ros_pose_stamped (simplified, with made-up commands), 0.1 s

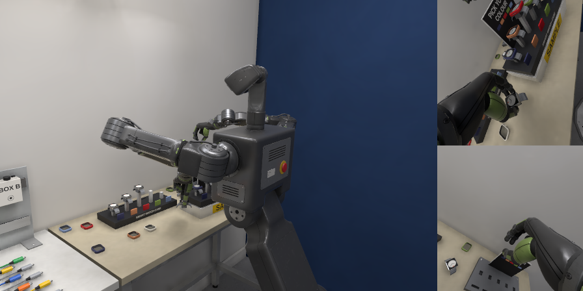R 538 -311 287, 37 0 -93, 93 0 37, 16, tips 15 31 125, 24 62 125, 6 62 125, -10 40 66, -22 39 59. L 340 7 110, 8 7 -99, -71 71 0, 28, tips 15 -25 124, 24 -67 126, 6 -68 125, -10 -41 57, -21 -41 51. Base. Camera -532 947 657, 58 -78 -23, -80 -60 3
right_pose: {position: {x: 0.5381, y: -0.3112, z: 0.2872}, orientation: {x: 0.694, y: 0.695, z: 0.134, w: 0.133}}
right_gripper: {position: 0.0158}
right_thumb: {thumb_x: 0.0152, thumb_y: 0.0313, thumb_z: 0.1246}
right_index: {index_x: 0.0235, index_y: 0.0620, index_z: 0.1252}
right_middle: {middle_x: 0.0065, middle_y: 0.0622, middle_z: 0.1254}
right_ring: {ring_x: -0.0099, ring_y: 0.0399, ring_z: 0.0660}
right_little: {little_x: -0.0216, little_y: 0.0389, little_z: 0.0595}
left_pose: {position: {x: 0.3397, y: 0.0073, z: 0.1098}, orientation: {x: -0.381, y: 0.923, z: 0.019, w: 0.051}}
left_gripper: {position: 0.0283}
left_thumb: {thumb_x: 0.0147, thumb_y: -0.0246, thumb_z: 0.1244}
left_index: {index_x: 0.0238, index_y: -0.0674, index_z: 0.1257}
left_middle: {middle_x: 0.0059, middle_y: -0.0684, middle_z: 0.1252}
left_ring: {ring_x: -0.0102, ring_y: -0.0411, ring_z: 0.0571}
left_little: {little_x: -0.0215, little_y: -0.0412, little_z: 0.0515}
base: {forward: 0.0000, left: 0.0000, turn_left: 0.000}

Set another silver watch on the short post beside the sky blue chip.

right_pose: {position: {x: 0.5382, y: -0.3110, z: 0.2865}, orientation: {x: 0.694, y: 0.695, z: 0.134, w: 0.133}}
right_gripper: {position: 0.0161}
right_thumb: {thumb_x: 0.0153, thumb_y: 0.0312, thumb_z: 0.1246}
right_index: {index_x: 0.0235, index_y: 0.0615, index_z: 0.1251}
right_middle: {middle_x: 0.0065, middle_y: 0.0623, middle_z: 0.1255}
right_ring: {ring_x: -0.0099, ring_y: 0.0399, ring_z: 0.0659}
right_little: {little_x: -0.0214, little_y: 0.0388, little_z: 0.0595}
left_pose: {position: {x: 0.3545, y: 0.0021, z: 0.1506}, orientation: {x: -0.337, y: 0.940, z: 0.018, w: 0.052}}
left_gripper: {position: 0.0134}
left_thumb: {thumb_x: 0.0159, thumb_y: -0.0371, thumb_z: 0.1216}
left_index: {index_x: 0.0228, index_y: -0.0596, index_z: 0.1238}
left_middle: {middle_x: 0.0056, middle_y: -0.0639, middle_z: 0.1236}
left_ring: {ring_x: -0.0101, ring_y: -0.0419, ring_z: 0.0562}
left_little: {little_x: -0.0214, little_y: -0.0420, little_z: 0.0506}
base: {forward: 0.0000, left: -0.0001, turn_left: 0.000}
